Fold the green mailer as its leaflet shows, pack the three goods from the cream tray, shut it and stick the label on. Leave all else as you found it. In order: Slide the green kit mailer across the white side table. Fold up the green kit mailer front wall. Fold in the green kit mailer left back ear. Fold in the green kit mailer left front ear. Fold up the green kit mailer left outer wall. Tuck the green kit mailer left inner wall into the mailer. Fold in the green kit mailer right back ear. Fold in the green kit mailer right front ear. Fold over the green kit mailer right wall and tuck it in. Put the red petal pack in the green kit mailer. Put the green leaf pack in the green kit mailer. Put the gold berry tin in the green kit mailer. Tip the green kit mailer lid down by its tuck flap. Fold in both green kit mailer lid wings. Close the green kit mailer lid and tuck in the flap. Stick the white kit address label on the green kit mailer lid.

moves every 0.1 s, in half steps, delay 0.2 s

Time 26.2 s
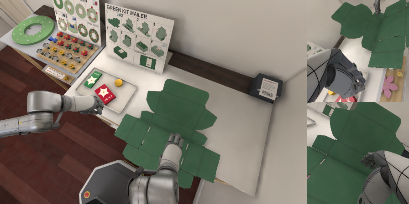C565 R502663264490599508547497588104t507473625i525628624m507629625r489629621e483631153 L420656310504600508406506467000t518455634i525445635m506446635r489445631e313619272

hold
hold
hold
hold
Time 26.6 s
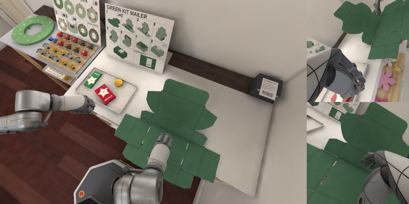C565 R494663265490599509548497588104t507473625i525628624m507629625r489629621e474631153 L412656310504600508406506467000t518455634i525445635m506446635r489445631e305619273

hold
Lt500498500
hold
hold
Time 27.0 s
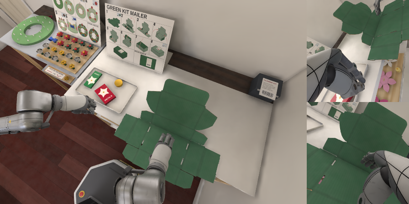C565 R495663264489599509547498588104t507473625i525628624m507629625r489629621e474631153 L413656310504600508406506467000t518455634i525445635m506446635r489445631e304619273

Lt500498499
Lt500498499
Lt500498499e492484523
Le479456554
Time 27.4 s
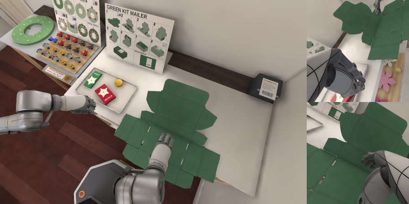C565 R495663265489599509548498588104t507473625i525628624m507629625r489629621e474631153 L413656310504600508406506467000t518455634i525444636m506446635r489445631e304619273

Le477438574
Lt500499499e481432578
Le487432574
R500498498500498500500 L502498496e494434567
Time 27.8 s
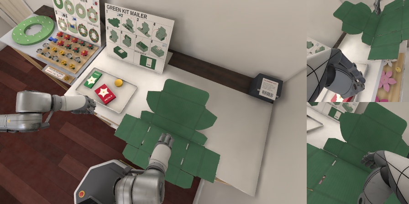C565 R495663264489599509548498588104t507473625i525628624m507629625r489629621e474631153 L413656310503600508406506467000t518455634i525444636m506446635r489445631e301611282

R496502504500482502500 L519502470502492496500t499501500i500499500m501496500r500496501e516492521
R493506513498462502500 L545506438505480493500t498510501i501488501m501488500r500491500e541562462
R493508515498450504500 L563508416507474491500t497517501i501482500m500485500r500479501e562598426
R493506517499446506500 L566506414507472491500t497516501i500482500m500483501r500484500e572600411
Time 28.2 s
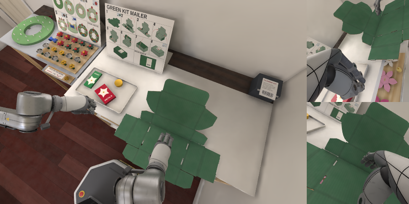C565 R494663265488599508543498590104t507473625i525628624m507629625r489629621e477631153 L414657308504600509407507465000t518456633i525444635m506446635r489444631e301602293

R494508519499446506500 L564508414509472491500m500488500r500489500e578592405
R492508521499448506500 L564510414509472491500m500493500e581580400
R492506519498448504500 L563510416509472491500e583566400
R490506519498448504500 L563512416511476491500e581554402
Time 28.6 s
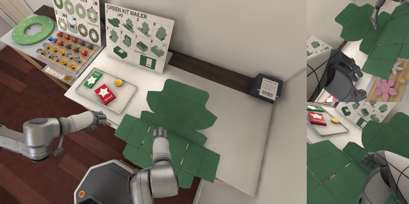C565 R492666269484599500505500600104t507473625i525628624m507629625r489629621e497623157 L428658291508598515416515447031t515473634i525425636m507426635r489425632e315622275

R490506519499446506500 L563516416513482491500e574540411
R490506519499446506500 L563520418515486491500e568528426
R490506521497448506500 L561524420517492490500e564516452
R488506521497448506500 L559528420519498490500e559510464
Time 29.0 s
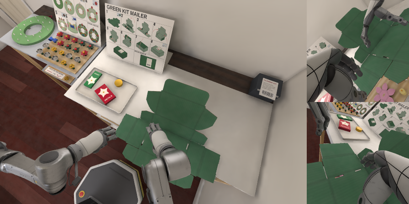C565 R490668274483598491462502592104t507473625i525628624m507629625r489629621e515612171 L443662271512596526429527434035t514474634i525424636m506424635r489424632e335635251

R486506523498448504500 L559530422521500488500e559508461
R486506521498448504500 L559530422519500488500e562504456
R488508519498448504500 L559532424519502490500e566500458
R488510517498450504500 L560536430519502490500e576494473
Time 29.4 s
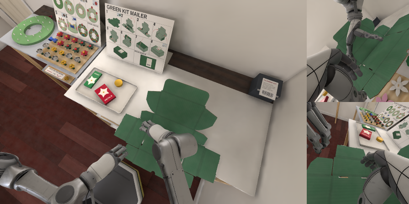C565 R489670277484597484433502574104t507473625i525628624m507629625r489629621e520607183 L455667257517590539433540437035t514474634i525424636m506424635r489424632e345637244

R489526513498466504500 L556550457519502490500e582488499
R495544509498482502500 L553564489517500490500e576486499
R496544504 L535548505510500495500e547492492
R496530498 L510518503e514498495
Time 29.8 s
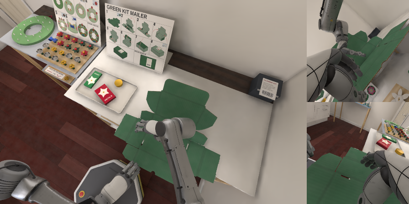C565 R487674281488597478412500548104t507473625i525628624m507629625r489630621e519605198 L469675243524582553437554445035t514474634i525424636m506424635r489424632e361636238

R496512496500500498500 L496502500498502500500
Rt500501500
hold
hold
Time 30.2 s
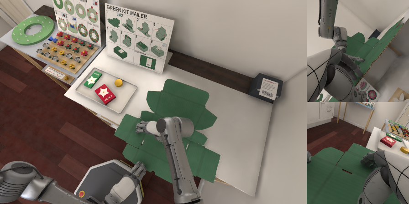C565 R487680281488597478411499545104t507472625i525628624m507629624r489630621e517607202 L473682244526578557438558448035t514474634i525423636m506424635r489424632e367635236

Rm499499501
R496508496 L498498500i499501499
L498498502
Rm499498502 L498500504
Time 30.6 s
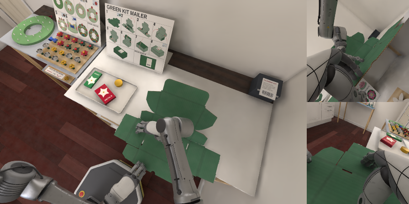C565 R487680281488597478411499545104t507474626i525628624m507630624r489630621e517607201 L474682244526579556438558447035t514474634i525423636m506424635r489424632e367635236

Rr500499501
Rt500499499m498498502 Li501499501
Rr500499500
Rt500498499m498497502
L501498508
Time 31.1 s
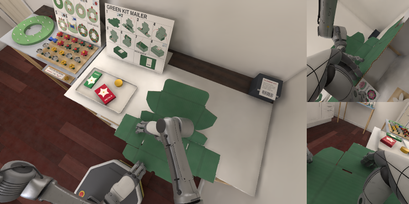C565 R487680281488597478411499545104t507475626i525628624m507630624r489630621e517607201 L474682245526579556438558447035t514475634i525423636m506424635r489424632e367635237

L506498520500498500500i500501500
Rt500497499 L505498516
Rm498497502
hold
Rm498498502
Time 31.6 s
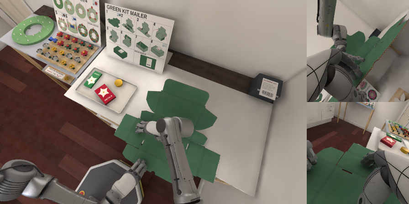C565 R487680282488597478411499545104t507473625i525628624m507629625r489629621e517607201 L475682247525579556438558447035t514475634i525424636m506424635r489424632e368634238

Rt500502501i500499500m499500500
Rt499507503i500497501m500499500
Rt499511505i500495502m500498501 Le507496513
Rt499512505m500497502
Rt499511505i500497502 Le507496513
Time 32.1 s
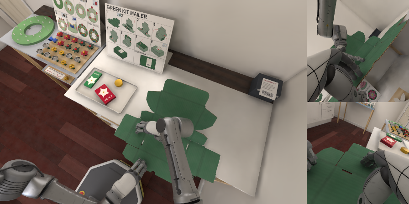C565 R487680282488597478411499545104t507473625i525626625m507629624r489629621e517607201 L475682247525579556438558447035t514475634i525424636m506424635r489424632e368634238

Rt499512505i500498501m499496502
Rt499512505
Rt499511504
Rt499511504
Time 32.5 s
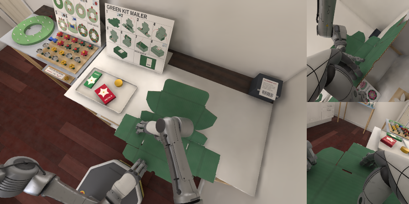C565 R487680282489597478411500545104t507475626i525622627m507629624r489629621e517607202 L475682247525579556438558447035t514475634i525424636m506424635r489424632e369634240

Rt499511504
R496512496t499511504 L500500500502508504500
R496518496496500498500t499510504 L502500502505518512500i499500499
R495518494t499508504i500501500m499496502 L509498515505518514500
R495518494t499507503 L517498535503512510500
Rt499507503i500502500 L516486539
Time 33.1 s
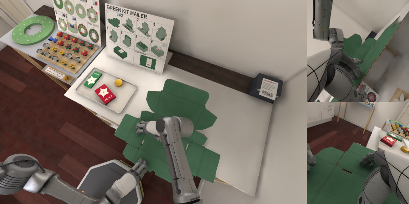C565 R487680282489597478411500545104t507475626i525622627m508630623r489630620e517607202 L475682247525579556431556454034t514475634i525424635m506424635r489424632e368634243

Rt499512504i500499500m499495502r499500501 L511468527502502500500
R495518494t499512505i500498501m499495503 L505454514506500497500
Rt499511505 L503446512512500495500i501498500r500501500
Rt499510504i500501500m499496503 L502446518512500495500i501502500m500503500r500505500
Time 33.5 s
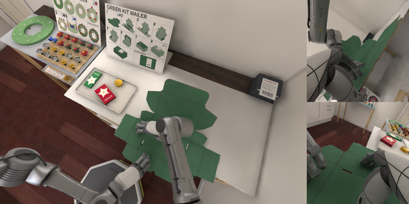C565 R487680282489597478411500545104t507474626i525622627m508630623r490630620e517607202 L478677254525578557428554457037t514477635i524424635m506424635r489424632e369633248

Rt499509503 L500450526508500495500i500505500m500507500r500506500e499494528
Rt499510504i500500499 L503458536i500509500m500510500r500506500e501494532
Rt499510504 L508468543i500509500m500505500r500506500e503492530
Rt499508503i500501499 L512476547i500503500m500504500e509490529
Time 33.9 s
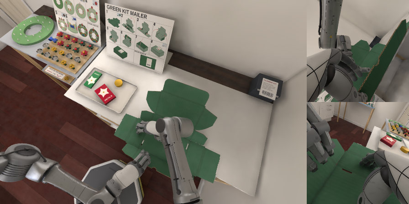C565 R487680282489597478411500545104t507475626i525623627m508630624r490630621e517607202 L479667258528574562430559461034t514478635i525427635m506428635r489429632e368632252

Rt499509503i500501500 L515486551498500502500m501500500
Rt499510504i500500501 L516496549t501488498i499501500m500502500r500503500
Rt499509504 L516504545t501488498
Rt499507503i500501500 L514510539t501489498m499501499
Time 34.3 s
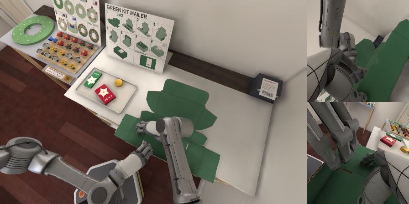C565 R487680282489597478411500545104t507474626i525623627m508630624r490630621e517607202 L483663268527575561429558460029t514478635i525432635m507433635r489434632e370630259

Rt499505502i500502499m499497502 L511514533t501489498i500503499m500503499r500498500
Rt499504502i500503499 L498504504t501490498i500504499
Rt500504502i500502499 L483490467t500491498
Rt500504502m498498502 L473490442t500492498i500504499e486512477
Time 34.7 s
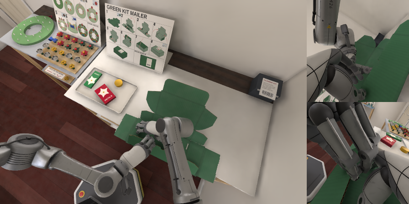C565 R487680282488597478411500545104t507474626i525624627m508629624r490630621e516607202 L485665273527575561429558460014t516466633i524436634m506436634r489434632e371629261

Rt500504502 L470502432t500496500i500502500e487512471
Rt500505502 L462514435t499503501i500498501m500496501r500496500e481514468
Rt500506502 L450522440t496518503i501484502m500483502r500484501e469516469
Rt499507503i500499500m499497502 L437526466498494498500t495531502i501474501m500474502r500477501e456516480
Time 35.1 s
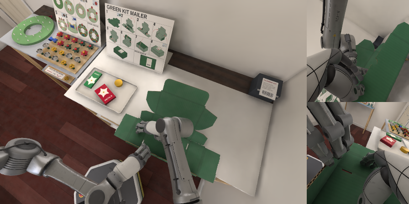C565 R487680282488597478411499545104t507473626i525625626m508629624r490630621e516607202 L480663262528574561430559461008t517460632i524436635m507437634r489433632e369631257

Rt500506503 L428518499497488490500t495530500i500471500m500473500r500474499
Rt500504502i500501500m499498502 L425522531497482484500i500481499m500481499
Rt500504502 L429528555494476478500m500490499r500491499
Rt500506503i500500501m499498502 L434530566494472474500
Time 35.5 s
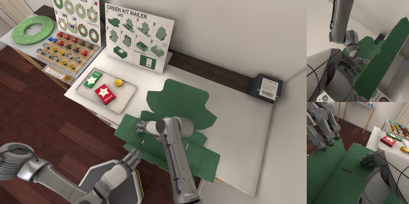C565 R487680282488597478411500545104t507474626i525625626m508629624r490630621e517607202 L464668259528573562437563454073t511494634i525404636m507405636r489404632e356634253

Rt500505502i500499500 L434532568494472474500e459500510
Rt500505502 L434532568494472476500e463498511
Rt500504502i500501499 L434532570494472476500
Rt500503502 L450522551496480482500
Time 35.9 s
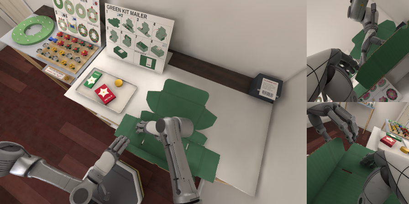C565 R487680282488597478411500545104t507473625i525625626m508629624r490630621e517607202 L452674272529572563457569442078t511496633i525402635m507402635r489401632e348635254

L478508522
Rt500504502 L494502505500498498500
Rt499508503i500498501m498497502
Rt499512505i500496502m498496503
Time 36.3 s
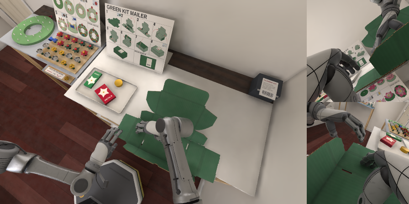C565 R487680282488597478411500545104t507473626i525626626m508629624r490630621e517607202 L444678280529571564471571436078t511496633i525402635m507402635r489401632e342634255

Rt499512505 L506500518
Rt499510504m499496502 L512500545
Rt499509503 L517494557
Rt499508503i500501499m499496502 L515488551
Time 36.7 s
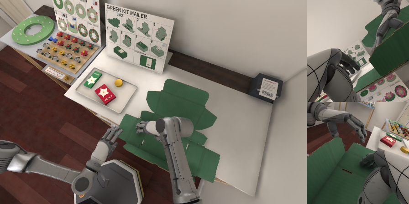C565 R487680282489597478411500545104t507474626i525622628m508629624r489630621e517607202 L445678283529571565471571436078t511496633i525402635m507402635r489401632e343634256

Rt499507503 L511472533e504492526
Rt499505503i500502499m498497502 L507454513e500494520
Rt500504502i500503499m498498502 L510444501e501496512
Rt500505502i500502499 L516444499t500499501e509498507
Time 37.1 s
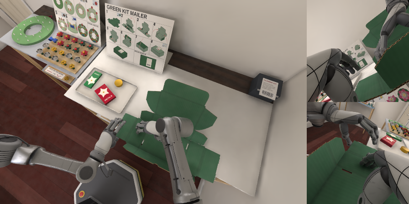C565 R487680282489597478411500545104t507474626i525623627m508629623r490630620e517607202 L448674292529571564471571435079t511497633i525402635m507402635r489401632e345633262

Rt499510504i500498501m499496503 L528450495
Rt499513505i500496502 L537456491
Rt499512505 L541466488t501494501
Rt499510504i500499500 L539480486t501493501
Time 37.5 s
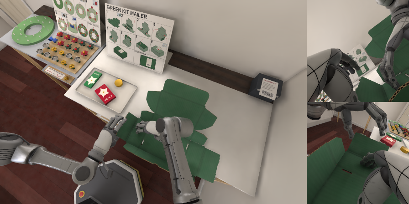C565 R487680282488597478411500545104t507474626i525624627m508629624r489630621e517607202 L453663291529571564471571435083t510501633i525402635m507402635r489401632e346632263

Rt499509503i500501499m499496502 L515496493
Rt499507503i500502499m499497502 L480510504t501494500
Rt499506503i500502499 L456516506
Rt499505502i500502499 L450518501498498500500e459500508
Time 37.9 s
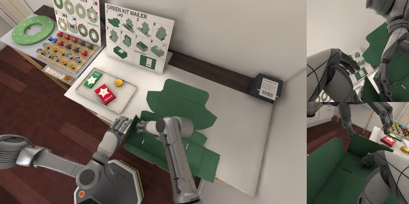C565 R487680282489597478411500545104t507474626i525622627m508630623r490631620e517607202 L458660289529571565471571436078t511496634i525402635m507402635r489401632e352632261

Rt500505502i500502499 L453510486496498502500
Rt499508503i500500501 L457498470492500505500t500501500
R497504492496500496500t499509504i500499501 L469478473485500507500t500502500
R497480490494504497500t499507503i500499500 L488452495475500510500t500499500
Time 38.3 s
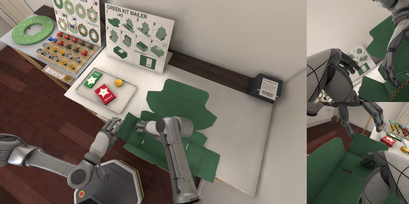C565 R487680282488597478411500545104t507473625i525625626m508629623r490630620e517607202 L448662288528572563471569434075t511493634i525402635m507402635r489401632e344633262

R505462484493520493500t499504502i500501499 L504442522469500509500t501496500i500504500m500504500r500503500e503496512
R514452473493540485500t499494497i500505498m500501500 L511452533466500505500i500507500m500507500r500506500e514492521
R518454460490554479500 L520470544464502499500t501496500i500510500m500506500r500509500e514490527
R520456456488560477500e515496420 L529488558461504492500t501496500i500505500m500505500r500504500e513486535
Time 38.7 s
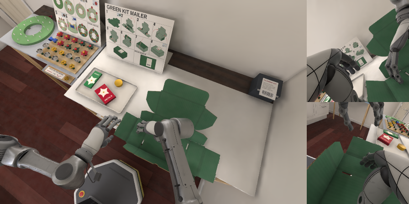C565 R488675279490597476416505554104t507479628i525624626m507627625r488630621e519606198 L446654288523585547466553422071t512492634i525404635m507404635r489403632e340633261

R522462456490562477500e503504425 L532502567459504486500t500501500i499500500m500501500r500505500e510484541
R524470456490564477500 L533508575456504484500t500491500i500504500m500503500e510482545
R524482454490564477500 L535510575456504482500t500499500i500502500m500502500r500501500e511478549
R526492451488562475500 L535510575456504482500t500495500i500503500r500501500
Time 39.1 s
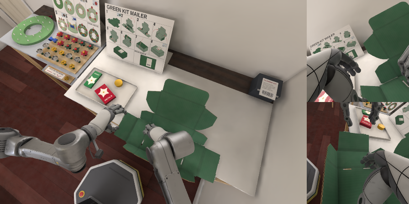C565 R493666270494596471450522584104t507473625i525628625m507628625r488630621e522605181 L454653299529594519466529410063t512489634i524410635m507409635r489410632e343630268

R526502449488560475500 L535512575456504484500t500502500i500499500m500502500
R526512453490556477500 L535512575456504484500t500501500m500501500
R517528466490540483500 L525508556469502487500
R509548483491520491500 L509502527485500491500
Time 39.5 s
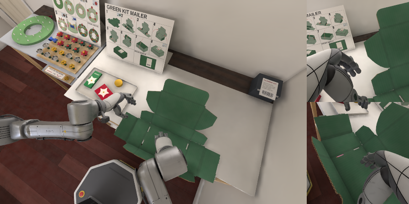C565 R500665258496594465503535594104t507473625i525628625m507628625r488630621e517609166 L464656315541589482464498407057t513485634i525412635m507412635r489412632e348624281

R501550492
R500536496502498498500
R503524492506488499500
R513526487508476499500i500501499m500503500
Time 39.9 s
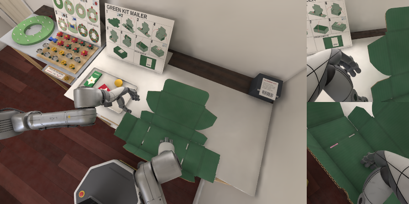C565 R501673257496593463512537592104t507473625i525628625m507627625r488630621e514612165 L465656319544586476463493407058t513486634i525412635m507412635r489412632e348622283

R517524488504468500500m500504500
R519520490498468502500i501500500
R517516492494470503500m499505501
R518514494492470501500m499506502
